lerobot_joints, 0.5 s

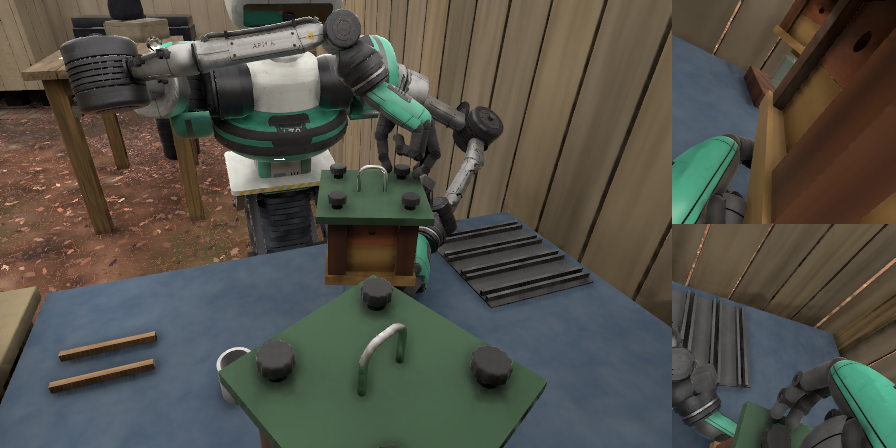R joints 117 20 -84 102 91 -65 27, 439 121 254, 1 -1 -100, 51 86 0, 32, tips 14 23 124, 24 70 125, 6 70 125, -10 40 66, -22 39 60. L joints 37 65 -57 117 124 -4 11, 474 63 57, -1 -95 -30, -100 1 0, 78, tips 15 2 124, 24 -91 126, 6 -91 126, -10 -43 56, -22 -42 51. Torso joints 198. Base. Camera 994 -168 513, -82 26 -51, 30 95 0
{"right_j1.pos": 117.2, "right_j2.pos": 20.2, "right_j3.pos": -84.2, "right_j4.pos": 101.9, "right_j5.pos": 91.4, "right_j6.pos": -64.5, "right_j7.pos": 27.1, "right_grip.pos": 33, "right_thumb_x.pos": 14.5, "right_thumb_y.pos": 23.3, "right_thumb_z.pos": 124.4, "right_index_x.pos": 24.1, "right_index_y.pos": 70.2, "right_index_z.pos": 125.1, "right_middle_x.pos": 6.0, "right_middle_y.pos": 70.3, "right_middle_z.pos": 125.4, "right_ring_x.pos": -9.8, "right_ring_y.pos": 40.3, "right_ring_z.pos": 65.7, "right_little_x.pos": -21.8, "right_little_y.pos": 38.8, "right_little_z.pos": 59.7, "left_j1.pos": 37.5, "left_j2.pos": 64.9, "left_j3.pos": -57.5, "left_j4.pos": 117.2, "left_j5.pos": 124.1, "left_j6.pos": -3.7, "left_j7.pos": 10.9, "left_grip.pos": 81, "left_thumb_x.pos": 15.2, "left_thumb_y.pos": 2.1, "left_thumb_z.pos": 124.1, "left_index_x.pos": 23.8, "left_index_y.pos": -90.8, "left_index_z.pos": 125.6, "left_middle_x.pos": 5.8, "left_middle_y.pos": -91.1, "left_middle_z.pos": 125.6, "left_ring_x.pos": -9.9, "left_ring_y.pos": -42.8, "left_ring_z.pos": 55.6, "left_little_x.pos": -21.7, "left_little_y.pos": -41.9, "left_little_z.pos": 50.7, "t1.pos": 197.7, "forward.pos": 0.0, "left.pos": 0.0, "turn_left.pos": 0.0}

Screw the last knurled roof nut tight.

{"right_j1.pos": 106.4, "right_j2.pos": 11.8, "right_j3.pos": -74.3, "right_j4.pos": 79.8, "right_j5.pos": 117.0, "right_j6.pos": -78.9, "right_j7.pos": -40.3, "right_grip.pos": 33, "right_thumb_x.pos": 14.6, "right_thumb_y.pos": 23.4, "right_thumb_z.pos": 124.4, "right_index_x.pos": 23.2, "right_index_y.pos": 69.8, "right_index_z.pos": 125.2, "right_middle_x.pos": 5.9, "right_middle_y.pos": 70.9, "right_middle_z.pos": 125.4, "right_ring_x.pos": -9.9, "right_ring_y.pos": 40.3, "right_ring_z.pos": 65.4, "right_little_x.pos": -21.6, "right_little_y.pos": 38.7, "right_little_z.pos": 59.7, "left_j1.pos": 38.3, "left_j2.pos": 65.3, "left_j3.pos": -58.2, "left_j4.pos": 117.6, "left_j5.pos": 124.1, "left_j6.pos": -3.4, "left_j7.pos": 11.4, "left_grip.pos": 66, "left_thumb_x.pos": 18.8, "left_thumb_y.pos": -33.9, "left_thumb_z.pos": 122.1, "left_index_x.pos": 22.2, "left_index_y.pos": -71.9, "left_index_z.pos": 124.8, "left_middle_x.pos": 4.8, "left_middle_y.pos": -73.2, "left_middle_z.pos": 123.5, "left_ring_x.pos": -10.1, "left_ring_y.pos": -42.6, "left_ring_z.pos": 55.7, "left_little_x.pos": -21.2, "left_little_y.pos": -41.5, "left_little_z.pos": 51.0, "t1.pos": 196.7, "forward.pos": 0.0, "left.pos": 0.0, "turn_left.pos": 0.0}
